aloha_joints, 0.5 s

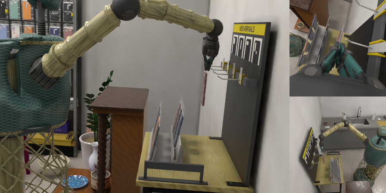R joints 139 31 29 74 -15 -63 116, 899 -271 510, 17 47 -86, 94 -35 0, 1. Torso joints 740. Base. Camera 96 -1779 717, 28 93 -23, 96 -28 5
[2.422, 0.546, 0.499, 1.294, -0.257, -1.097, 2.025, 0.01, 0.740, 0.000, 0.000, 0.000]

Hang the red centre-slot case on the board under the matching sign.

[2.387, 0.541, 0.516, 1.244, -0.262, -1.116, 2.014, 0.00, 0.740, 0.000, 0.000, -0.001]
